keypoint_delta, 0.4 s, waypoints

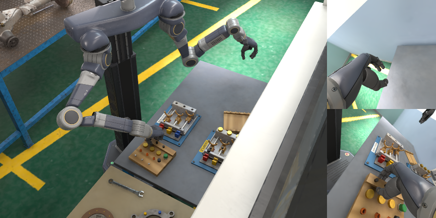R -72 1324 1081, 0 100 0, 65 0 76, 24, tips 13 27 124, 23 65 125, 5 66 125, -10 43 56, -22 42 51. L 458 1137 1533, 0 100 0, -96 0 -28, 32, tips 15 -23 124, 23 -70 125, 6 -70 125, -10 -40 66, -22 -39 59. Base. Camera 1358, -1 71 70, 100 2 0

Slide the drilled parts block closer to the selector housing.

R500498500497500497504500504t500497500i500504500m500504500r500500500l501499500 L500500500495500499504500502t500500500i500499500m500500500r500500500l500500500 B500500500
